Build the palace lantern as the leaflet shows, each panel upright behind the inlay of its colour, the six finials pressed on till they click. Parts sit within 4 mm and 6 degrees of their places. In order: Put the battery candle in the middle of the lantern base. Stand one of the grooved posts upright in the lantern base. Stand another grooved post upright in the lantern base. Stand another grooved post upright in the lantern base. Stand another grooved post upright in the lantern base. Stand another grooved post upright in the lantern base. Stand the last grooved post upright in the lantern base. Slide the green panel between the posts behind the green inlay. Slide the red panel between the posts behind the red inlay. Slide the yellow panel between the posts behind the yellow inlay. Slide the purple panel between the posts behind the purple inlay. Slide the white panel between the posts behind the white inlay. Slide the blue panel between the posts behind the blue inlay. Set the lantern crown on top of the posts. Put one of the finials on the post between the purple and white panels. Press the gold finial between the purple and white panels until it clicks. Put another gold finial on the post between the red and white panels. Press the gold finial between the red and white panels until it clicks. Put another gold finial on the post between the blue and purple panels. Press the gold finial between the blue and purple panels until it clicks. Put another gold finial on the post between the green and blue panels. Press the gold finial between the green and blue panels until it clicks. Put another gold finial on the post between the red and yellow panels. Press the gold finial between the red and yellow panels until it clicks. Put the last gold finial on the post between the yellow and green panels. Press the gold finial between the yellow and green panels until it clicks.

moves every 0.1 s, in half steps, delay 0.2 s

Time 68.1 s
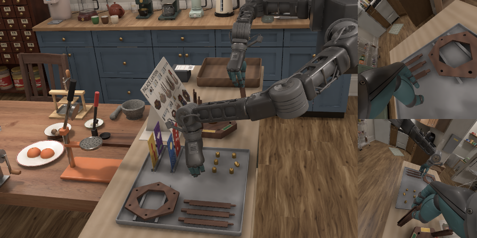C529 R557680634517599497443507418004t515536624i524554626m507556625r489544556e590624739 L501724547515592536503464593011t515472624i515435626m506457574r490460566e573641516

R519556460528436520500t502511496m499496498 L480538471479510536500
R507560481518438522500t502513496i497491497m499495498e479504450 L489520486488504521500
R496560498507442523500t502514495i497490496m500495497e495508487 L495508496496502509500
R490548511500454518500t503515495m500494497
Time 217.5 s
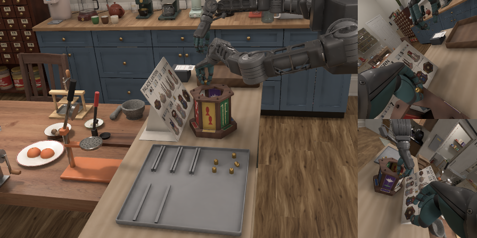C529 R525677744500600500440500420028t515526624i524568625m506569625r490541566e626629763 L524699689500600499571500429008t515466625i525443626m506443625r490457556e559641583

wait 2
Lt502493498i498505498m500502499
Lt499500500i500501500m500501500
Lt500502500i500498500m500498500
Lt500504500i500496500m500496500
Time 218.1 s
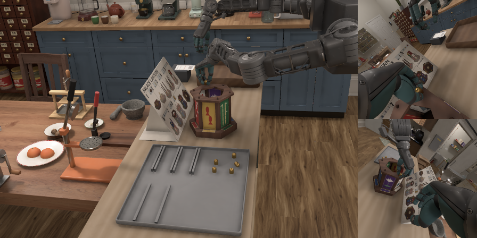C529 R525677744500600500440500420028t515526624i524568625m506569625r490541566e626629763 L524699689500600500571500429009t515467625i525443626m506443625r490457556e559641583

Lt501506500i501490500m500492500r500501502
Lt500504499i499492499m500493500r500502506
Lt500501499i499496499m500496500r500502508
Li499501500r500502506
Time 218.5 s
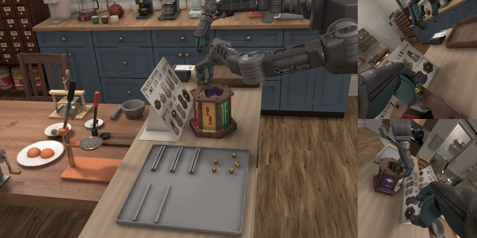C529 R525677744500600500440500420028t515526624i524568625m506569625r490541566e626629763 L524699689500600500571500429018t515471625i525438626m506438625r490457556e559641583

L500492500t500499500m500501500r500501504
L500476500r500500503
L497468501t500499500
L497476501
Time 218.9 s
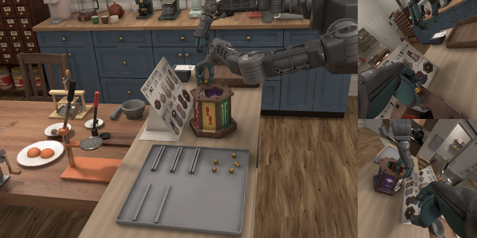C529 R525677744500600500440500420028t515526624i524568625m506569625r490541566e626629763 L524698689500600500571500429023t515472624i524434626m506435625r490460564e559641583

L500486500t500495500i500507499m500505500
hold
Lt500496500i500506500m500505500
Lt500496500i500505500m500505500
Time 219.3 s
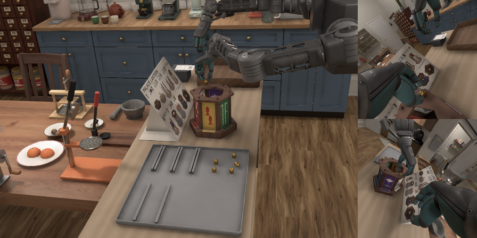C529 R525677744500600500440500420028t515526624i524568625m506569625r490541566e626629763 L524694689500600500571500429021t515471624i524435626m506436625r490460566e559639582

Lt500496500i500505500m500505500
Lt500496500i500506500m500505500
Lt500496500i500505500m500505500
Lt500496500m500505500
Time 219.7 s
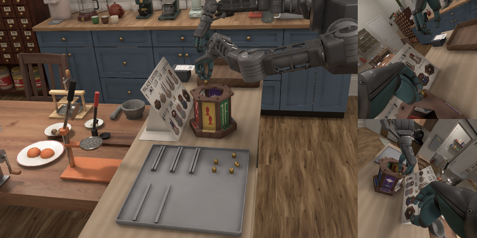C529 R525677744500600500440500420028t515526624i524568625m506569625r490541566e626629763 L524693689500600500571500429006t515465624i524445625m506443626r490460566e559639582

L500506500t500496500
L501514498t500495500
L503520499t500496499i499502499m500502499
L504524495t500493497i498505498m500504498r500500498e501504498
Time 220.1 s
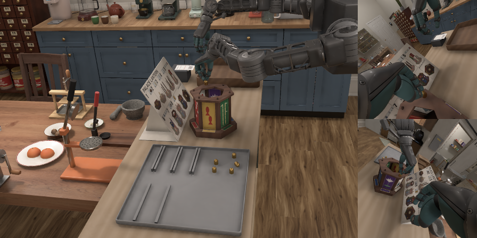C529 R525677744500600500440500420028t515526624i524568625m506569625r490541566e626629763 L524693689500600500571500429000t515460624i524449626m506449626r490460566e559639582

L507528494r500500497
L507530494
L507530494r500500497
L508530493497500496500
